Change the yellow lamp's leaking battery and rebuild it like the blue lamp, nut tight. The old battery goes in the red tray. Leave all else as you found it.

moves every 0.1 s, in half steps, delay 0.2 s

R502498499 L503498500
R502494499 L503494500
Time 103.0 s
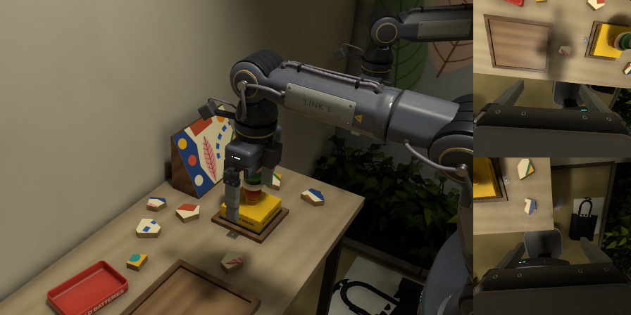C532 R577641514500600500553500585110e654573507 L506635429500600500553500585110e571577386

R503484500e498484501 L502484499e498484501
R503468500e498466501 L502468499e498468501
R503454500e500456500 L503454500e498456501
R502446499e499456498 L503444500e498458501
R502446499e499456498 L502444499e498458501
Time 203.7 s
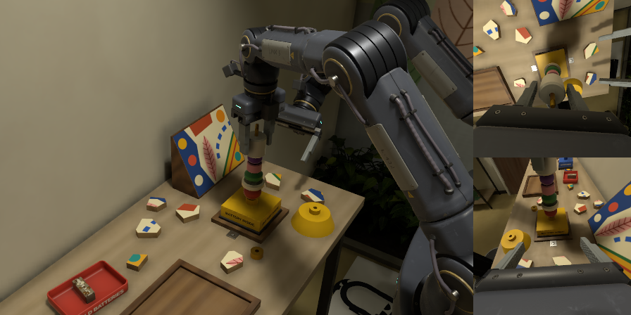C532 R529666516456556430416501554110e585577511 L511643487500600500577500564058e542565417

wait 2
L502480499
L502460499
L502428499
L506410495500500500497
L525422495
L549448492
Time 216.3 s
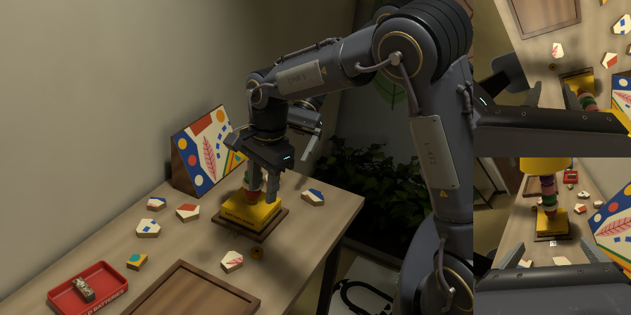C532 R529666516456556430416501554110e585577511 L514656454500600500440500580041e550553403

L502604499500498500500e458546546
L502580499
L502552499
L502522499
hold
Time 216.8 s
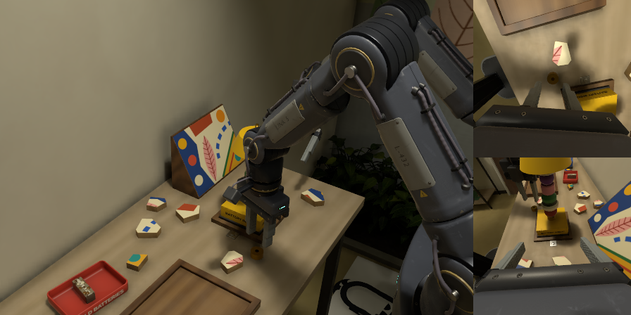C532 R529666516456556430416501554110e585577511 L514681454500600499438501578041e543561413

hold
hold
L499508498500498500500
L499518498
L499526498
L499526498
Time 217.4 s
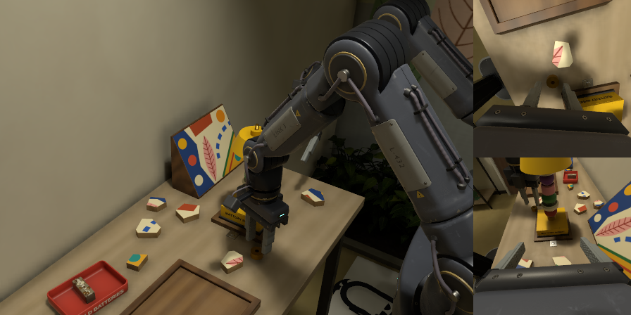C532 R530666516456556430416501554110e585577511 L514684454500600500437500578041e541563415

L500524500
L500518500
L502510499
hold
hold
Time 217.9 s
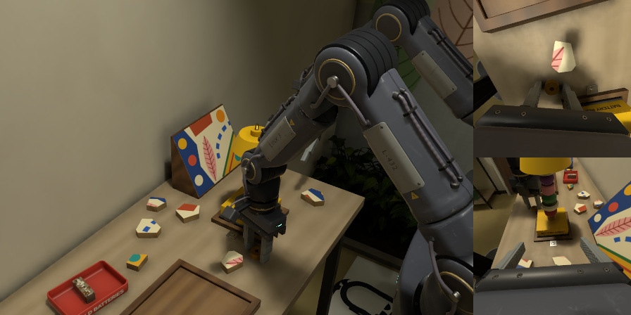C532 R529666516456556430416501554110e585577511 L513691454500600500437500578041e539567418

L502498499500500500460
hold
hold
hold
hold
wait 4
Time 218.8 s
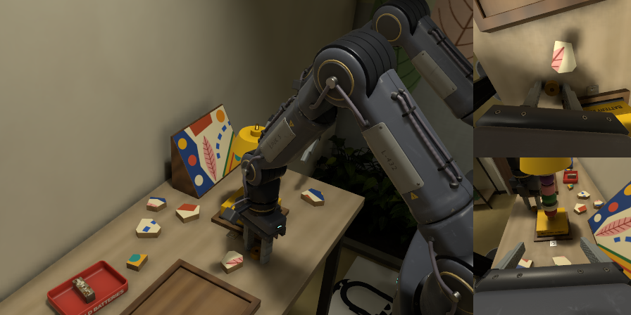C532 R529666516456556430416501554110e585577511 L513691454500600500437500578030e539567418

hold
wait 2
L500482497
L500460497
L502428499501496502500
L502404499500490500500
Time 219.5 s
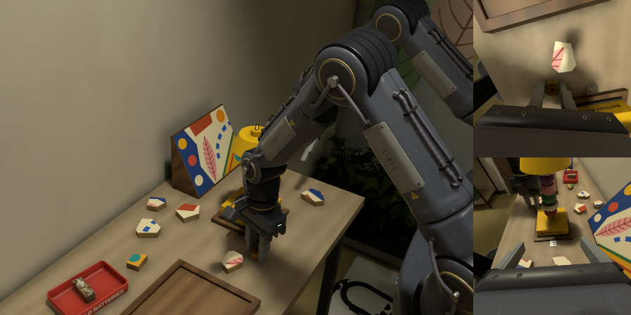C532 R529666516456556430416501554110e585577511 L513688454500600500437500578028e540565416

L502390499500482500500
L502386499500478500500
L502386499500476500500
L502386499500476500500
L502388499500474500500
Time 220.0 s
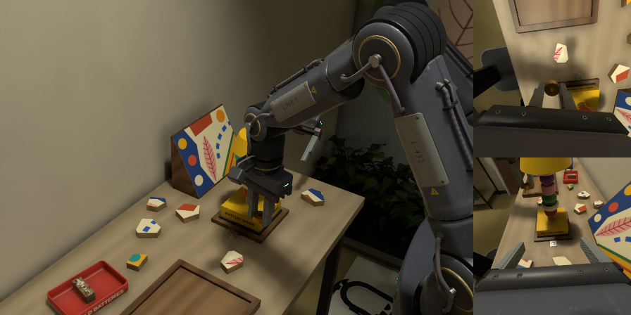C532 R529666516456556430416501554110e585577511 L513663454500600500427500569028e549555407

L500388500500474500500
L499396508500474500500
L498406520500474500500
L500436524499480498500
L500462524500482500500
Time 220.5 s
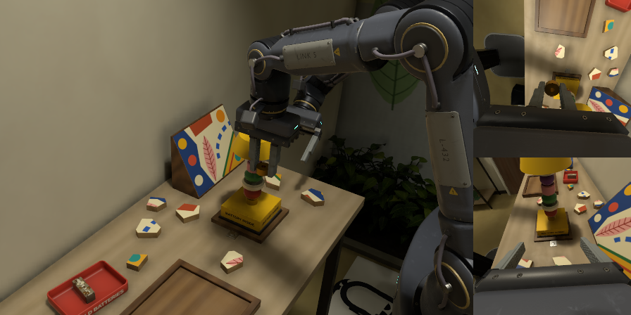C532 R529666516456556430416501554110e585577511 L513635455500600501413499550028e558548397

L500476531500478500500
L500476543500470500500
L497480558500466500500
L495486571500464500500
L495492578500462500500
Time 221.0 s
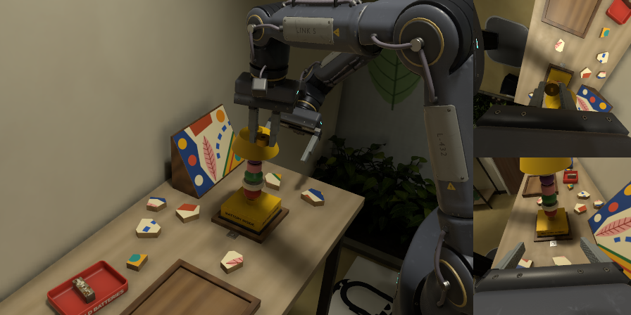C532 R529666516456556430416501554110e585577511 L512625464500600500404500529028e560549403

L497494579501462502500
L498498568501468502500
L497502552501474502500
L498510531502484499500
L500516513502492499500
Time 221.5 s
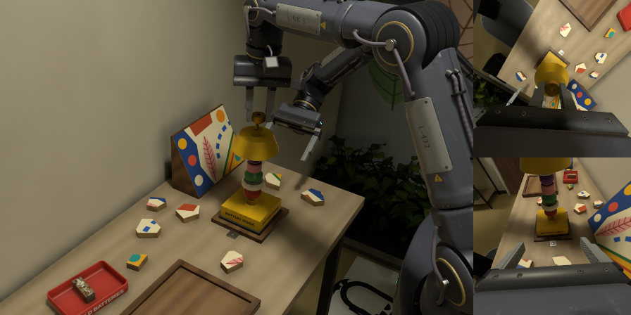C532 R530666517456556430416501554110e585577511 L511624484500600500400500498028e559557420

L501512502
hold
L500498497
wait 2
L502502496498502501500
L503506497
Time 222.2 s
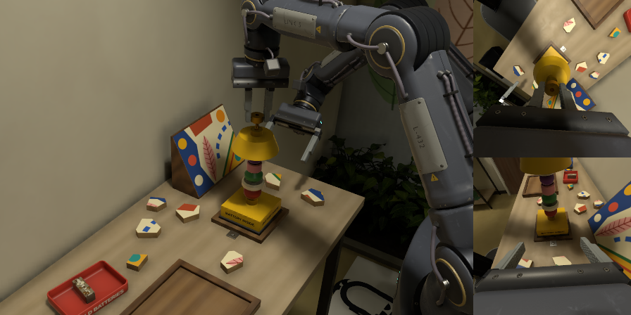C532 R530666517456556430416501554110e585577511 L511626487500600500400500492028e558560424

L502508499
L502508499
hold
L500504497
hold
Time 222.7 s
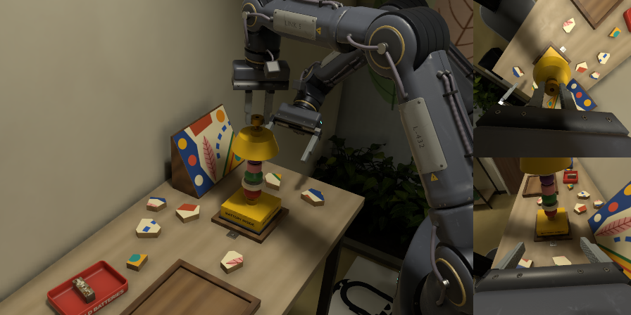C532 R530666517456556430416501554110e585577511 L511628487500600500400500493028e558560425

hold
L500502497
L500506497501498502500
L500506497501480502500
L500502497500458500500
L500502497500446500500
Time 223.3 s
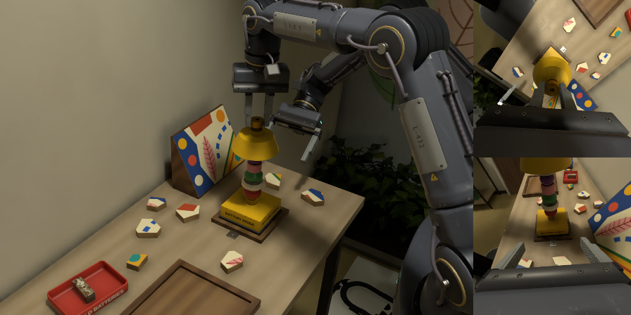C532 R530666517456556430416501554110e585577511 L511629487500600500400500491028e558560425

L500502497500452500500
L499500496500490500500
L499500496498534501500
L499500496498576501500
L499500496500602500500
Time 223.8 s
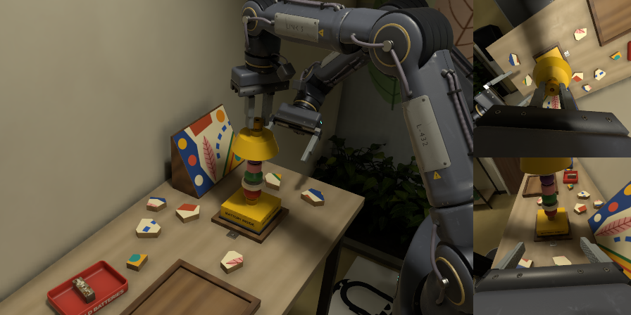C532 R530666517456556430416501554110e585577511 L511630487500600500406500466026e559560426

L500500497500612500500
L500500497500614500500
L500500497500616500500e469504482
L500500497500616500500
L499500496500616500500
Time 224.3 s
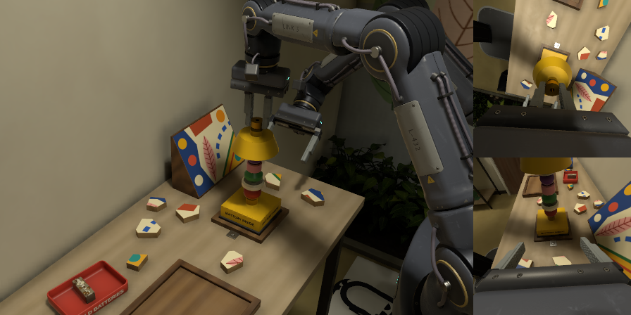C532 R530666517456556430416501554110e585577511 L511630487500600500411500545026e555560423

L499500496500616500500
L499500496500612500500
L500500497500612500500
L500500497498616501500
L499500496498616501500
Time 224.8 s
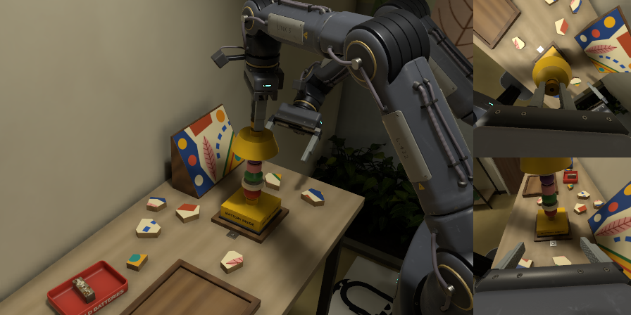C532 R530666517456556430416501554110e585577511 L511630487500600500504500600026e547561418

L499500496500614500500
L499500496500614500500
L499500496498616501500
L499500496498614501500
L499500496498614501500
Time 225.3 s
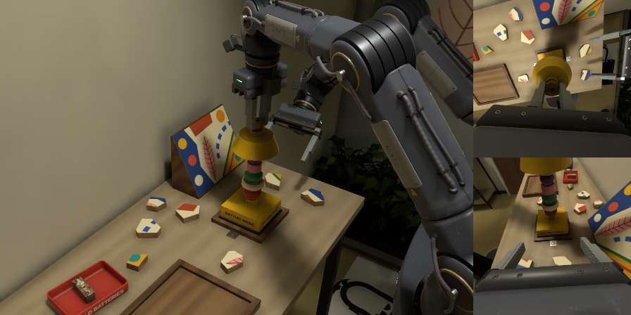C532 R530666517456556430416501554110e585577511 L511630487500600500583500556026e543563416

L499500496498616501500
L499500496498614501500
L499500496498612501500
L499500496498616501500
L499500496498612501500
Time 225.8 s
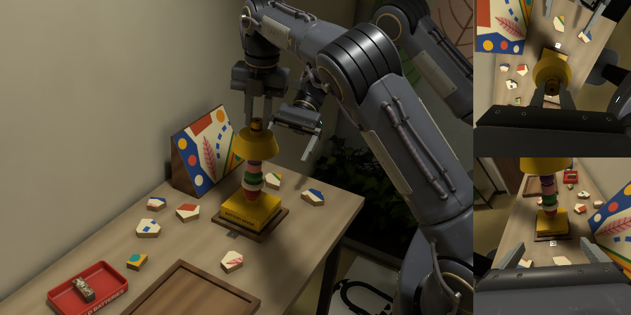C532 R530666517456556430416501554110e585577511 L511630487500600500591500458026e538565414

L499500496498612501500
L499500496500614500500
L499500496500616500500
L499500496500612500510
L499500496498594501500
